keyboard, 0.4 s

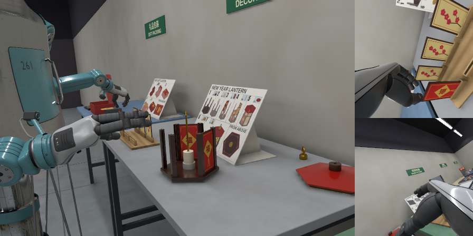R -105 120 546, 76 13 64, 62 -43 -66, 96, tips 15 -12 123, 21 106 124, 4 106 125. L -317 205 1512, -18 81 57, -91 8 -40, 21, tips 15 -29 125, 21 -64 125, 4 -65 125. Base. Camera 385, -1 19 98, 100 7 0

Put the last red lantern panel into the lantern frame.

L> a4 f3 w4 x1
